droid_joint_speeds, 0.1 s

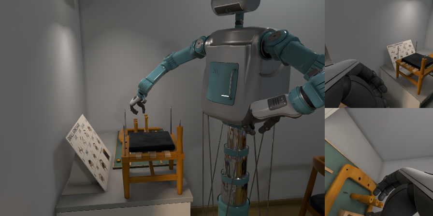R joints 21 75 -51 103 30 -86 74, 300 -559 990, -45 -28 -85, 66 -74 -11, 34, tips 15 22 124, 24 72 125, 7 71 125. L joints 46 64 -23 47 114 -100 -44, 404 493 1174, -29 -53 -80, -83 55 -7, 8, tips 15 -35 124, 24 -58 125, 6 -59 125. Torso joints 493. Base. Camera 944 977 1387, -45 -86 -22, -88 47 -1

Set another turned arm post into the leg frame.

[0.03, -0.28, 0.07, -1.07, -0.01, 0.25, 0.00, 0.64, 0.000, 0.000, 0.000, 0.000, 0.000, 0.000, 0.000, 0.000, 0.000, 0.00, 0.00, 0.00, -0.01, 0.00, 0.00, 0.00, 0.91, 0.000, 0.000, 0.000, 0.000, 0.000, 0.000, 0.000, 0.000, 0.000, 0.000, 0.000, 0.000, 0.00]
